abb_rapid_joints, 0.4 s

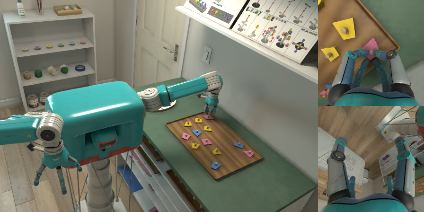R joints 115 78 -77 117 125 -98 -24, 341 -245 323, 0 0 -100, 0 100 0, 126, tips 0 -73 123, 72 0 123, 0 72 123, -72 0 123. L joints 100 90 127 78 58 57 47, -35 769 55, -1 0 -100, -100 0 1, 20, tips 0 17 123, 17 0 123, 0 -17 123, -17 0 123. Torso joints 446. Base. Camera 1044 -318 1094, -69 44 -57, 48 87 9
T_ROB_R: MoveAbsJ [115.0,77.7,-76.8,117.4,125.3,-97.6,-23.5], vmax, fine, tool0;
T_ROB_R: g_MoveTo 126.1;
T_ROB_R: Set_thumb [0.0,-72.6,123.2];
T_ROB_R: Set_index [72.4,0.0,123.3];
T_ROB_R: Set_middle [0.0,72.4,123.3];
T_ROB_R: Set_ring [-72.4,0.0,123.3];
T_ROB_L: MoveAbsJ [100.2,89.7,127.3,78.4,58.2,57.2,46.6], vmax, fine, tool0;
T_ROB_L: g_MoveTo 20.4;
T_ROB_L: Set_thumb [0.0,17.1,122.9];
T_ROB_L: Set_index [17.2,0.0,123.5];
T_ROB_L: Set_middle [0.0,-16.8,123.3];
T_ROB_L: Set_ring [-17.1,0.0,123.3];
Set_torso [446.3];
Set_base [0.0,0.0,0.0];

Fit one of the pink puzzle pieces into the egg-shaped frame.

T_ROB_R: Set_index [72.3,0.0,123.3];
T_ROB_R: Set_middle [0.0,72.3,123.3];
T_ROB_R: Set_ring [-72.3,0.0,123.3];
T_ROB_L: MoveAbsJ [99.6,90.4,129.2,77.8,57.4,56.1,47.3], vmax, fine, tool0;
T_ROB_L: g_MoveTo 20.7;
T_ROB_L: Set_index [17.3,0.0,123.5];
T_ROB_L: Set_middle [0.0,-16.4,123.3];
T_ROB_L: Set_ring [-17.2,0.0,123.2];
Set_base [0.0,0.1,0.0];
